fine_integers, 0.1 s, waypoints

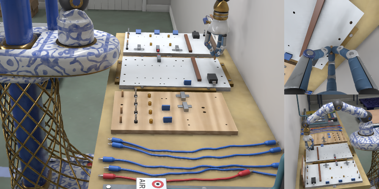R 632 76 92, -1 0 -100, 100 -1 -1, 3, tips 0 -10 146, 7 4 146, -9 5 146. Base. Camera 302 -1434 681, 1 88 -47, 100 0 2
63249,7567,9242,-22237,-22108,187,255,0,-953,14589,730,422,14637,-855,491,14619,0,0,0

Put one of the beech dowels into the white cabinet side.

65276,9244,7920,-22228,-22103,-113,0,0,-46,14105,-370,-278,13937,361,-244,13896,-15,-13,-1
